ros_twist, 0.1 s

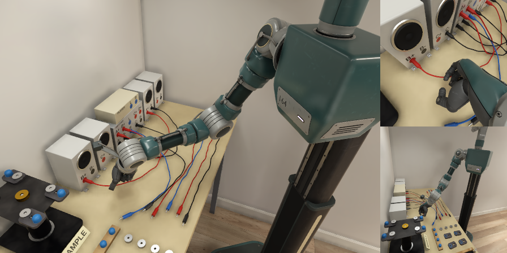R 563 -193 57, 45 19 -87, -21 -93 -31, 9, tips 17 30 106, 18 65 108, 6 43 73, -10 40 64, -22 39 57. Base. Camera 475 440 776, -22 -77 -60, -97 25 4

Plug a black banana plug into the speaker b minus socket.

twist: {linear: {x: -0.143, y: 0.074, z: -0.009}, angular: {x: -0.42, y: 0.00, z: 1.03}}
gripper: {position: 0.009}
thumb: {thumb_x: 0.000, thumb_y: 0.000, thumb_z: 0.000}
index: {index_x: 0.000, index_y: 0.000, index_z: 0.000}
middle: {middle_x: 0.000, middle_y: 0.000, middle_z: 0.000}
ring: {ring_x: 0.001, ring_y: -0.003, ring_z: 0.011}
little: {little_x: 0.000, little_y: 0.000, little_z: 0.000}
cmd_vel: {linear: {x: 0.000, y: 0.000}, angular: {z: 0.00}}
